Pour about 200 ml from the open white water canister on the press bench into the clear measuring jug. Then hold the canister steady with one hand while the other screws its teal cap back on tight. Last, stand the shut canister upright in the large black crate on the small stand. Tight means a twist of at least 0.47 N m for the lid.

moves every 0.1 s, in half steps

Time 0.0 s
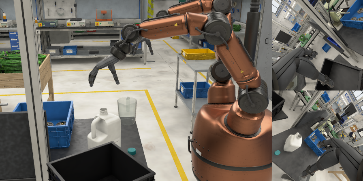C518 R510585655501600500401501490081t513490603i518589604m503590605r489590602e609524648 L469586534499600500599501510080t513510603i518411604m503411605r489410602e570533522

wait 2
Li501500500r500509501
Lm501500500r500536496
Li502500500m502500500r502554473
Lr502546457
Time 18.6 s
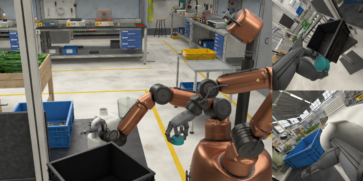C518 R433677614401510507507505600081t513489603i522618585m503623591r486618586e530624606 L537631504500600500596500528040t513487605i519435605m505435605r492464547e638577507

hold
hold
hold
hold
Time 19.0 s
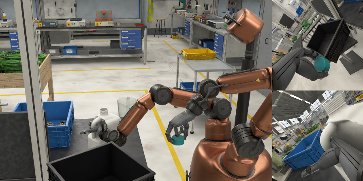C518 R433677615401509507507504600081t513489603i522618585m503623591r486618586e530625606 L538631504500600500596500528040t513487605i519435605m505435605r492464547e638577507

hold
hold
hold
hold
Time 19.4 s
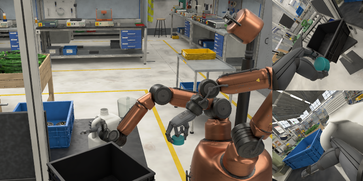C518 R433677615401509507507504600081t513489603i522618585m503623591r486618586e530625606 L538631504500600500596500528040t513487605i519435605m505435605r492464547e638577507

R496498500
hold
hold
hold
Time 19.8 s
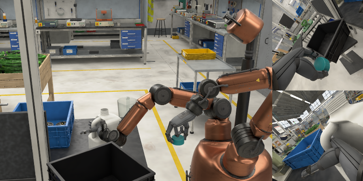C518 R433677615401509507507504600081t513489603i522618585m503623591r486618586e530625606 L537631504500600500596500528040t513487605i519435605m505435605r492464547e638577507

hold
hold
hold
hold
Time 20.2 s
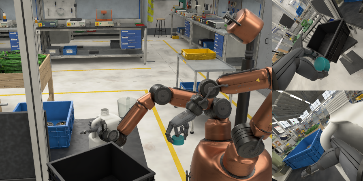C518 R433677615401509507507504600081t513489603i522618585m503623591r486618586e530625606 L538631504500600500596500528040t513487605i519435605m505435605r492464547e638577507

Lt501467490i499517496
hold
hold
hold
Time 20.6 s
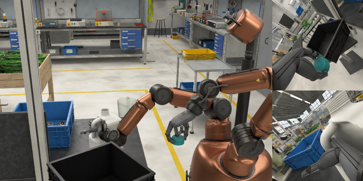C518 R433677615401509507507504600081t513489603i522618585m503623591r486618586e530625606 L538631504500600500596500528039t511487604i521436605m505435605r492464547e638577507

hold
hold
hold
hold
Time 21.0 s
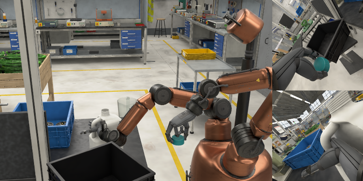C518 R433677615401509507507504600081t513489603i522618585m503623591r486618586e530625606 L538631504500600500596500528039t511487604i521436605m505435605r492464547e638577507

Lt505467490i497517496
hold
hold
hold
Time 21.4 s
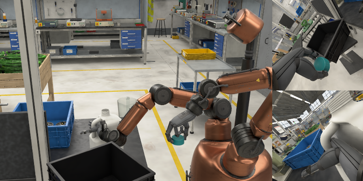C518 R433677615401509507507504600081t513489603i522618585m503623591r486618586e530625606 L538631504500600500596500528039t512487604i520435605m505435605r492464547e638577507

hold
hold
hold
hold
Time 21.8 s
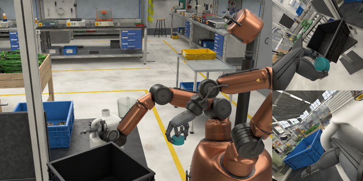C518 R433677615401509507507504600081t513489603i522618585m503623591r486618586e530625606 L538631504500600500596500528039t513487605i520435605m505435605r492464547e638577507

hold
hold
hold
hold
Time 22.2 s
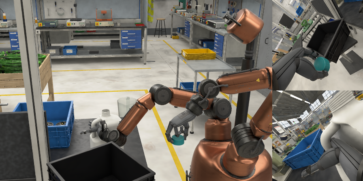C518 R433677615401509507507504600081t513489603i522618585m503623591r486618586e530625606 L538631504500600500596500528039t513487605i520435605m505435605r492464547e638577507

hold
hold
hold
hold
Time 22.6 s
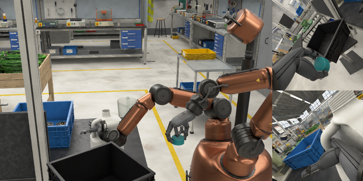C518 R433677614401509507507504600081t513489603i522618585m503623591r486618586e530625606 L538631504500600500596500528039t513487605i520435605m505435605r492464547e638577507

hold
hold
hold
hold
